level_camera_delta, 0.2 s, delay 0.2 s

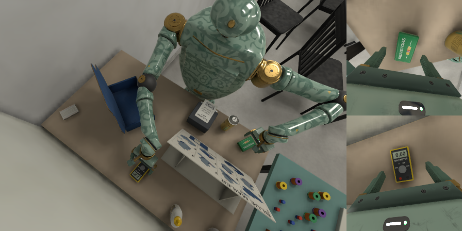R -107 830 41, -28 89 -37, -80 0 61, 109. L 493 831 160, 0 100 0, -42 0 91, 92. Base. Camera 897, 6 93 35, 100 -7 0

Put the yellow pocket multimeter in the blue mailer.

R504526500500503500487 L500529507499500500489 B500500500
